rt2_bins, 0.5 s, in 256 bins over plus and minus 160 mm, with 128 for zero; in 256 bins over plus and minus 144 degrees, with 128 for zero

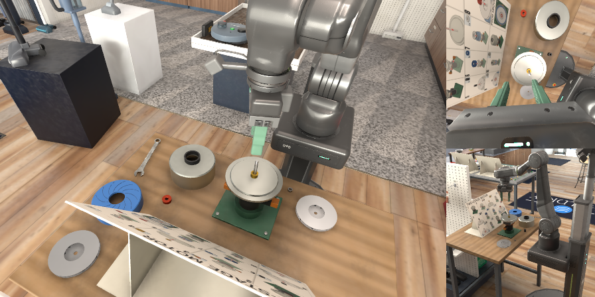R 495 -113 284, 1 0 -100, -95 -32 -1, 48. Base. Camera 870 -35 614, -67 -26 -69, -40 92 4

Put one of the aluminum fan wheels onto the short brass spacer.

0 155 126 164 128 128 169 145 128 128 128
